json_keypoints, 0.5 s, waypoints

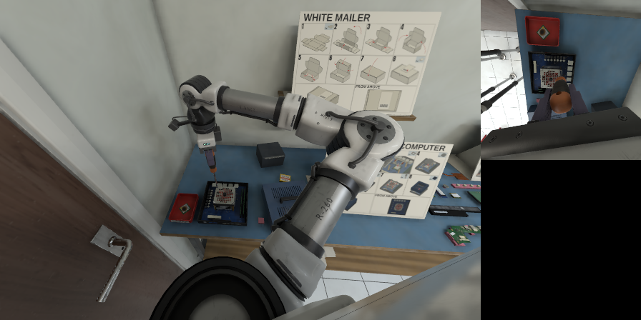R 654 -36 237, 1 -1 -100, 100 -6 1, 31. Base. Head -16 45. Camera 247 -23 620, 68 -20 -71, -28 -96 0
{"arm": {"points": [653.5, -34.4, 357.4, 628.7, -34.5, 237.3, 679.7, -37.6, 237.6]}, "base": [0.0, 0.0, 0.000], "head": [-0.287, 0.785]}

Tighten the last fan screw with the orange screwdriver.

{"arm": {"points": [654.2, -35.2, 357.5, 636.0, -28.8, 237.2, 674.3, -44.9, 237.8]}, "base": [-0.1, 0.0, 0.000], "head": [-0.285, 0.785]}
